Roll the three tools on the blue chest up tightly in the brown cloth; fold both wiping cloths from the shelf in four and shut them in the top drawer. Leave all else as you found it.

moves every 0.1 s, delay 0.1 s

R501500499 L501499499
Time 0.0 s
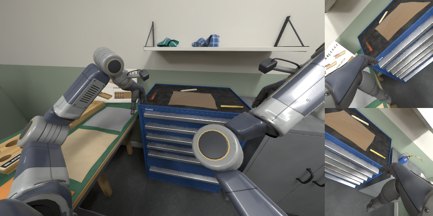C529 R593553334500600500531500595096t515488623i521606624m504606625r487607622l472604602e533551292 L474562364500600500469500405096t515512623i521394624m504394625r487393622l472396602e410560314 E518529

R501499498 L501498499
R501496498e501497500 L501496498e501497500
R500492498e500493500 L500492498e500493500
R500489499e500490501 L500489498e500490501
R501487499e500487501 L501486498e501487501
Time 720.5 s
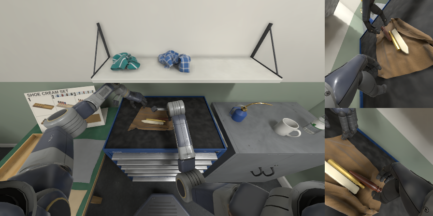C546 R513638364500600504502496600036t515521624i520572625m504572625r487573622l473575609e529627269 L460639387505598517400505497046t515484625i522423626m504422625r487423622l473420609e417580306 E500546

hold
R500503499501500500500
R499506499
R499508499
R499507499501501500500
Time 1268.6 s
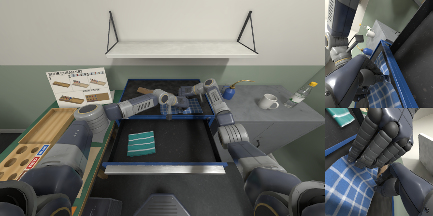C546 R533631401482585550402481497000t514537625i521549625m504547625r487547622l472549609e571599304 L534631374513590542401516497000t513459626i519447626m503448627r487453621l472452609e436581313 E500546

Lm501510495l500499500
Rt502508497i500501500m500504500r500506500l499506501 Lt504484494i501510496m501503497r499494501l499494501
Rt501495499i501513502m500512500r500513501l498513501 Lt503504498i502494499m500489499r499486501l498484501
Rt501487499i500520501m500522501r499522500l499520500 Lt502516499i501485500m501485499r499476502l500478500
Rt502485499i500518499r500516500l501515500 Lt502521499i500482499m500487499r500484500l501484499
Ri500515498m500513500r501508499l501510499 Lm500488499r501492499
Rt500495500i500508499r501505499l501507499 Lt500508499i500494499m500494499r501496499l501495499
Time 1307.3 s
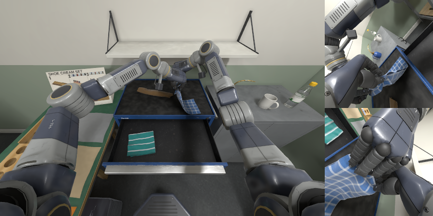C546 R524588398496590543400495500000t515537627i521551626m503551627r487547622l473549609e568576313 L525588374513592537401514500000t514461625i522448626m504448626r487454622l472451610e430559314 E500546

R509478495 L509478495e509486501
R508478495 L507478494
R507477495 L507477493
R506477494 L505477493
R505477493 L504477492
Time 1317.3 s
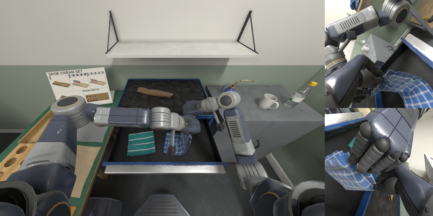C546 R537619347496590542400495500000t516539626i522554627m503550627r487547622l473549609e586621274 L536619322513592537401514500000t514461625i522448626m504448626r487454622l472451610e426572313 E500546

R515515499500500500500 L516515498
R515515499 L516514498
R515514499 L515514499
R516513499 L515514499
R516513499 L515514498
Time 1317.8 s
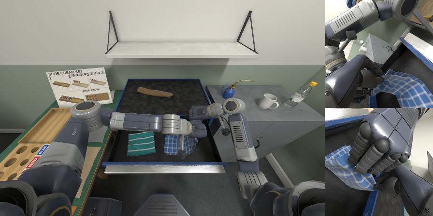C546 R546628347496590542400495500000t516539626i522554627m503550627r487547622l473549609e585625268 L546628322513592537401514500000t514461625i522448626m504448626r487454622l472451610e436579314 E500546

R516514499 L516513498
R516514499 L516513498e517507500
R514512499 L514512499e515505500
R512510499 L512510499
R508506499 L508506499
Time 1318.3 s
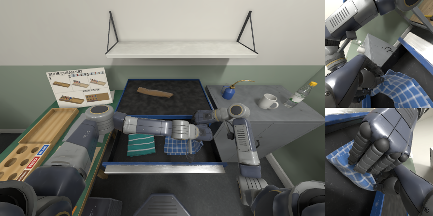C546 R554635347495590542400495500000t516539626i522554627m503550627r487547622l473549609e585627263 L554635322513592537401514500000t514461625i522448626m504448626r487454622l472451610e444583314 E500546

R504503499 L504503499
hold
R499500499
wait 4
R499499500
L498499499
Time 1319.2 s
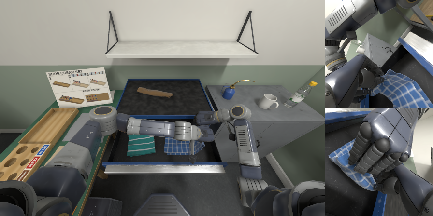C546 R556636347496590542400495500000t516539626i522554627m503550627r487547622l473549609e585627263 L555636322513592537401514500000t514461625i522448626m504448626r487454622l472451610e446584313 E500546

hold
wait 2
R499499499
R498499499 L498500498
R496499499 L496500498
R493499499500500501500 L493499498500500501500
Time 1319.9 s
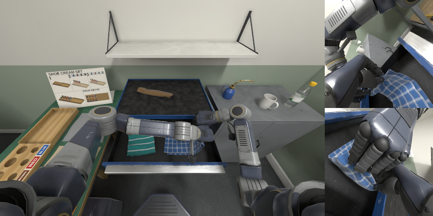C546 R555636347496590542400495500000t516539626i522554627m503550627r487547622l473549609e584627263 L555636322513592537401514500000t514461625i522448626m504448626r487454622l472451610e445584313 E500546

R489500499 L489499498500500502500
R486500498499500502500 L486500499500500502500
R484501498499500502500 L484501498499500502500
R483502499500500503500 L483502498499500503500
R483503499499500504500 L483503499499500504500
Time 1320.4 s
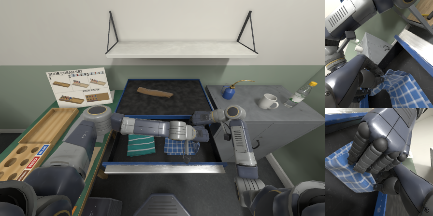C546 R548637347492591541400491500000t516539626i522554627m503550627r487547622l473549609e582628263 L547637322509593536400510500000t514461625i522448626m504448626r487454622l472451610e440583313 E500546

R485505499499500504500 L484505499499499505500e493492501
R485507499499499503500 L485507499499499505500e495492501
R486508499499499504500 L486508498499500505500
R486509499499500504500 L486509498498500505500
R486509499499500504500 L486509499498500505500
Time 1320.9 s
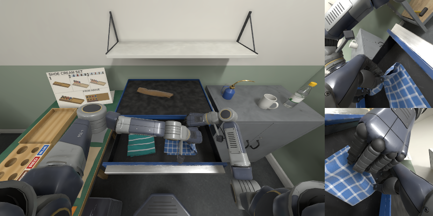C546 R539642347485591539401484500000t516539626i522554627m503550627r487547622l473549609e579630262 L539642322500594534400501499000t514461625i522448626m504448626r487454622l472451610e436580313 E500546

R487510499499500504500e498503497 L486509499499500505500
R488510499499500505500 L486509499499500506500
R488510499499500505500 L487510499499500506500
R488511499499499505500 L488511499498500506500
R488511499499499505500 L488511498498500506500
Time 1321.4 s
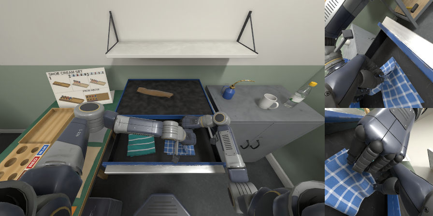C546 R532647347476590536403475500000t516539626i522554627m503550627r487547622l473549609e576631260 L531647322490594531401490500000t514461625i522448626m504448626r487454622l472451610e435579313 E500546

R488511499499500505500 L488511498499500506500
R488511498499500504500 L488512499499500506500
R489512499499500504500 L488512499499500505500e501496501
R489512499499500504500 L489511498499499505500e501497501
R489511499499500504500 L490510498499499505500
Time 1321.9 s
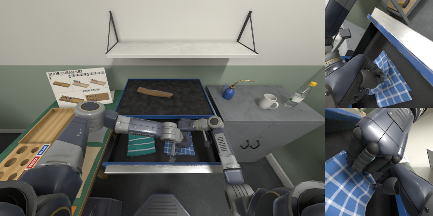C546 R526654347469589534406466501000t516539626i522554627m503550627r487547622l473549609e573632258 L525654322480594529402479500000t514461625i522448626m504448626r487454622l472451610e435578314 E500546

R491509499499499503500 L490510498499500504500
R493507499499500502500 L492508499499500503500
R495505499500500501500 L495505499499500502500
R497502499500500501500 L497502498
hold
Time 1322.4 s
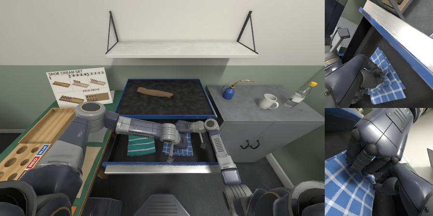C546 R522658346465588533407463501000t516539626i522554627m503550627r487547622l473549609e572633258 L521658321475593527403474500000t514461625i522448626m504448626r487454622l472451610e435579313 E500546

hold
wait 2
R499499499 L498499499
R498499499 L497499499
R497499499 L496499498
R496499499 L494499497
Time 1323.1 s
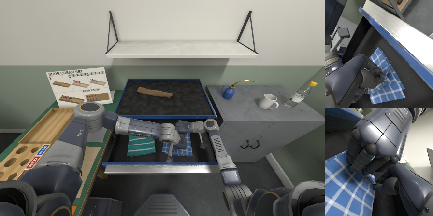C546 R522658346465588533407463501000t516539626i522554627m503550627r487547622l473549609e572633258 L520658321475593527403474500000t514461625i522448626m504448626r487453622l472451610e434579313 E500546

R495499499 L492499497
R495498499t500517494i499490496 L492498497
R495498500t501520493i499488496 L493498497
R496499500t501522492i498487495m502492496 L494499498
R498499500t501524491i498486494m502491495 L495499498
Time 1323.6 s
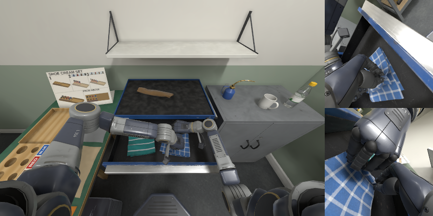C546 R519657346465588532407463501000t516539626i522554627m503550627r487547622l473549609e571633258 L516657321475593528403474500000t514461625i522448626m504448626r487453622l472451610e430578312 E500546

R498499500t501526490i498485494 L497499497
Rt502528489i498483494m501490495 L498500497
L499500498
Rt501527489
hold
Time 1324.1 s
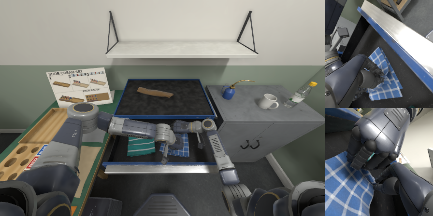C546 R519657346465588532407463501000t516540626i522554627m504551627r487547622l473549609e571633258 L516657321475593528403474500000t514461625i522448626m504448626r487453622l472451610e430578312 E500546

hold
R500500500 L499500498
R499501500 L498502498
R497503500 L497503498
R496505501 L496504499
R496505501 L495505499
R496504501 L495505499
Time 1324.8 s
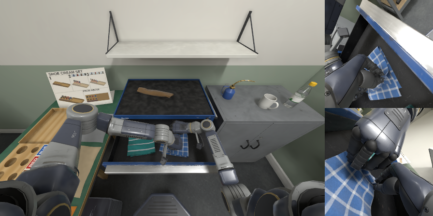C546 R517659346465588532407462501000t516540626i522554627m504551627r487547622l473549609e571633258 L514659321475593528403474500000t514461625i522448626m504448626r487453622l472451610e428579312 E500546

R497504501 L497504498
R498503500 L498503498
R499501500501500500500
L499500498
hold
hold
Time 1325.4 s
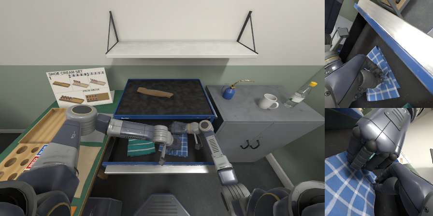C546 R516661347465588533407462500000t516540626i522554627m504551627r487547622l473549609e570633258 L513661321475593528403474500000t514461625i522448626m504448626r487453622l472451610e427580311 E500546

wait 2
R500499501 L499499498
R499498501t500518493i499491496m500496496r500505500l499505501 L498499498t503483494i498507497m500502498r500495500l499495500
R498498500t499500498i499503499m499510500r500510500l498514501 L497498498t501500498i499494499m500492499r500488500l498486501
R497498500t499487498i499509499m500515499r499522502l500519500 L496498498t501511499i499486500m500485500r500481500l500479501e499494501
R496498500t499484498i499512498m500513499r500515500 L496498499t502514499i500483500m500487499r500484501l501485500e499494501
R496497499t499484499i500512499m500509498r500510499 L496497500t501514501i500488500m500491500r500490500e497499499
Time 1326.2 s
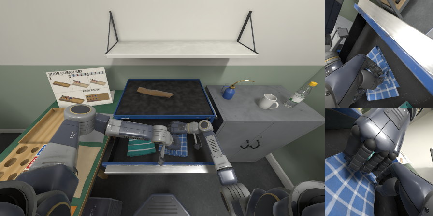C546 R515660347465588533407462501011t516535624i521560626m504562627r487562623l472564610e570633259 L512660321475593527403474500012t515465624i521440626m504438626r487439622l471435611e426578311 E500546

R497497499t500494500i500506500m500504499l500503499 L496497499t500506501i500496500m500497500l501498499e496499499
R497498499 L497498499t500501500
R496498498i500499500l500501500 L497498500
R496496498t500501500 L496497499
R496494499 L496494499
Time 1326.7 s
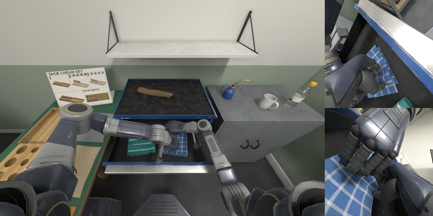C546 R513659347465588533407463500027t515525624i521568625m504568625r487568621l472570609e570633259 L510659321475593527403474500026t515474624i521432626m504432625r487432622l472431610e424578311 E500546

R497492499 L496492499
R497489499 L497489499
R497486499 L498486499
R498485499 L498484499
R499484499 L499485499
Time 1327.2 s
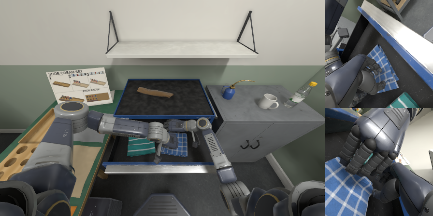C546 R511653347465588533407463500027t515526624i521567625m504568625r487568621l472570609e571632261 L508653321475593527403474500026t515474624i521432626m504432625r487432622l472431610e422574311 E500546

R500486499 L499487499
R500490499 L499490499
R500495499 L500495499
hold
hold
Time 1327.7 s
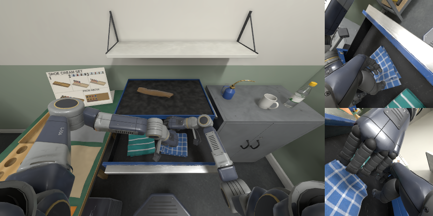C546 R511648347465588533407463500027t515526624i521567625m504568625r487568621l472570609e571632262 L508648321475593527403474500026t515474624i521432626m504432625r487432622l472431610e421572311 E500546

hold
L500499499
hold
R500500499
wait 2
R502496499 L498495499
R505492498 L495489498500500499500e493492498
R509485497 L491480497500499497500e485486495
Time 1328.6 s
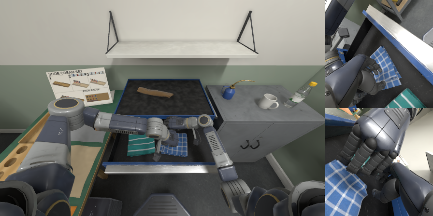C546 R512647347465588533407462500027t515526624i521567625m504568625r487568621l472570609e572632262 L507647321475593527403474500026t515474624i521432626m504432625r487432622l472431610e420570310 E500546

R513480496 L487471497500498496500
R516476495 L483464497499498495500
R519473494e512495505 L478462496499498494500
R520473492 L472464496499497494500
R522475490 L468467497499496493500
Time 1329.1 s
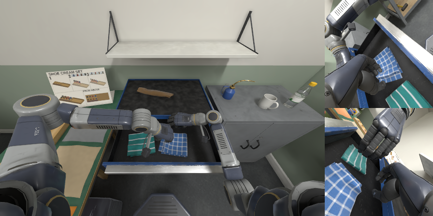C546 R521635344465588533407463500027t515526624i521567625m504568625r487568621l472570609e576630262 L498629319484595526401484497026t515474624i521432626m504432625r487432622l472431610e402561301 E500546

R523478488501502502500 L465470497500495493500e458490460
R523482486502506504500 L463473497500494493500e461491455
R522486484503509506500 L461475497500493493500
R522488483504511507500 L460478497500493494500
R521489481504513508500 L459480498500493494500
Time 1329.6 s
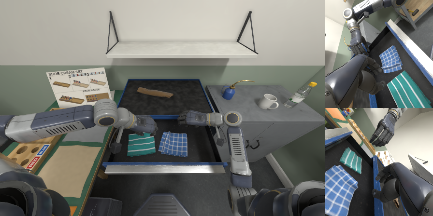C546 R533625338462583541411456509027t515526624i521567625m504568625r487568621l472570609e572634252 L478614318494597525401498486026t515474624i521432626m504432625r487432622l472431610e381559274 E500546

R521490480504513509500 L458482498500494494500
R521492477505513509500 L457485499500494494500e485514444
R521493475505513508500 L456487499499494494500e492515449
R522494474504512508500 L455490499499494495500e497518454
R521495474504512508500 L456492499500494495500e501517458
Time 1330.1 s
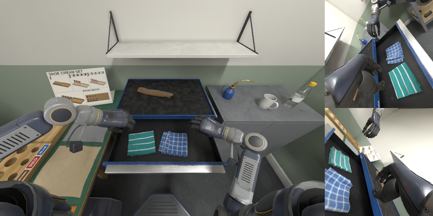C546 R545619326462572558424440525027t515526624i521567625m504568625r487568621l472570609e551637238 L454604318504597525404510474026t515474624i521432626m504432625r487432622l472431610e374568243 E500546

R518497475504511507500 L461495499500495495500e503514466
R515499478503509506500 L466497499500496496500
R512501484502506504500 L476499500500497498500
R508501490501503503500 L486499500
R504500495 L495499499
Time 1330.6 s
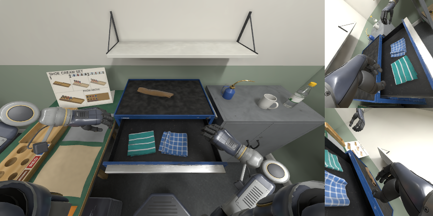C546 R554618316465564569436430533027t515526624i521567625m504568625r487568621l472570609e536634235 L436603318509596526407518467026t515474624i521432626m504432625r487432622l472431610e376575231 E500546

R502500498500501500500
L502500499500500500500
R501500499
hold
hold
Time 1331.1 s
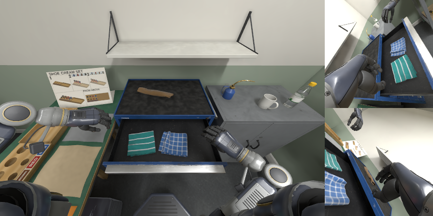C546 R554618315466564569437430534027t515526624i521567625m504568625r487568621l472570609e535634234 L435603318509596526407517467026t515474624i521432626m504432625r487432622l472431610e376575231 E500546

L502499499
R502500499
L502499499
hold
hold
R501500499
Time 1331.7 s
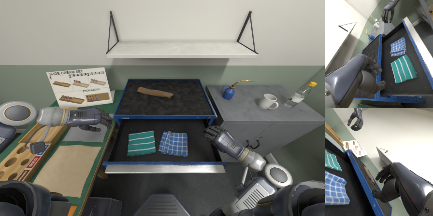C546 R555618315466564569437430534027t515526624i521567625m504568625r487568621l472570609e535634234 L436603318509596526407517467026t515474624i521432626m504432625r487432622l472431610e376575231 E500546

R500500500500499500500 L502500499t500496501i500507500m500505500r500506500l500505500
R500500501 L505502500
R498501503499498499500 L509504501499502501500t500495500m500505500l500505500
R496501505498497498500 L513506503499504501500t500495499i500504499
R494502508497496497500 L518509506499505501500t500498500i500500499m500502500e498496521
R492504511496494496500 L524513508499506501500
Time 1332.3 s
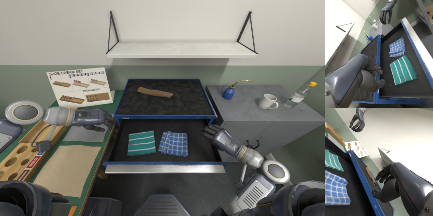C546 R553619317464566566434432533027t515526624i521567625m504568625r487568621l472570609e540635235 L440605320509597524406516470014t515468624i521440625m504438626r487438622l472436610e375574237 E500546

R490507513495493495500 L528516509498507502500
R489509514495493495500 L531518509498508502500
R489509513495493495500 L532519510498509502500e504502539
R489511512495492495500 L532520510498509502500e507501541
R489512512495492495500 L531520510498509502500e510502541
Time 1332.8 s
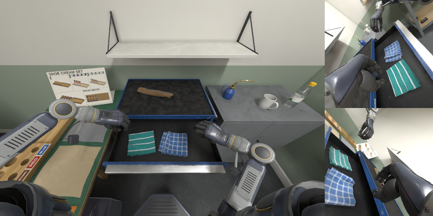C546 R546624325463576554424442529027t515526624i521567625m504568625r487568621l472570609e553637238 L456616325509598518402512485014t515468625i521439625m504439625r487438622l472436610e377575258 E500546

R489513512495492494500 L530521510498508502500
R489514511495492494500 L530521510498508502500
R490516510495493495500 L530521510499509502500
R490516510495493495500 L530522510499509502500
R490516509495492495500 L529523510499507501500e523508533
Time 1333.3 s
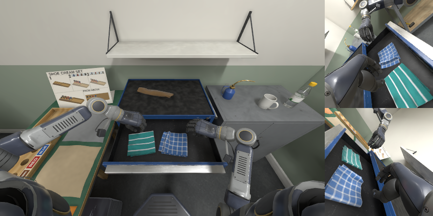C546 R540633331465585539414454522027t515526624i521567625m504568625r487568621l472570609e564636245 L472628331507599512400507501014t515468625i521439625m504439625r487438622l472436610e386579279 E500546

R489518508495492495500 L528523510499506501500
R489520508496493495500 L528524510499506501500
R489522507497494496500 L528524510499505501500
R490524506497495496500 L527525510499505501500
R491525505497496497500 L525524509499505501500e528510521
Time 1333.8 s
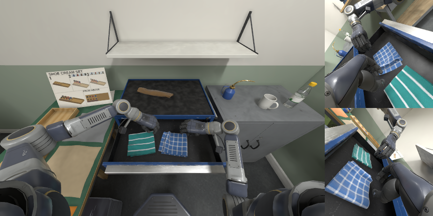C546 R534645335468591527408464514027t515526624i521567625m504568625r487568621l472570609e570635251 L488642337506599508401505512014t515468625i521439625m504439625r487438622l472436610e401586294 E500546

R492524504498496497500 L523523508499504501500e526508518
R494520503498497498500 L519520507500504501500e524509514
R495516502498498498500 L515516505500503500500e520508510
R496511501499498499500 L511511504500502500500
R498507500500499499500 L507507502
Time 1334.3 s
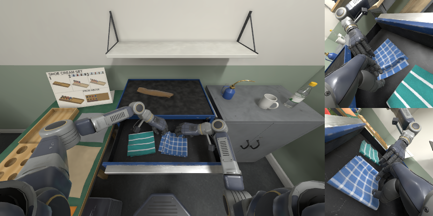C546 R530657338471593520406469509027t515526624i521567625m504568625r487568621l472570609e571634254 L499654342505600506402504520014t515468625i521439625m504439625r487438622l472436610e412590301 E500546

R499503499 L504503500
R499501498 L501500499
hold
hold
hold
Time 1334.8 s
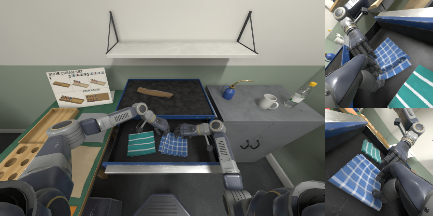C546 R530658338471594520405469509027t515526624i521567625m504568625r487568621l472570609e571634254 L500655342505600506402504520014t515468625i521439625m504439625r487438622l472436610e414590301 E500546

hold
hold
R499499499 L499499499
hold
R499499499
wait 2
R500500499 L501501499
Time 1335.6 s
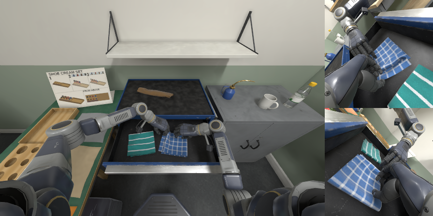C546 R529658338471594520405469509027t515526624i521567625m504568625r487568621l472570609e571634254 L500655342505600506402504520014t515468625i521439625m504439625r487438622l472436610e413590301 E500546

R500501499 L502503499
R500502499 L503506499
R500503499 L503508498
R500504498 L503508498
R500504498 L503508498
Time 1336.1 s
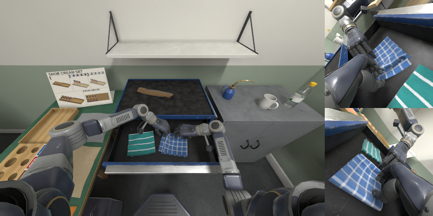C546 R529660338471594520405469509027t515526624i521567625m504568625r487568621l472570609e570634254 L502659342505600506402504520014t515468625i521439625m504439625r487438622l472436610e415592301 E500546

R500503499 L503508498500501500500
R500503499 L502509499
R500503499 L501507499
L501504499
hold
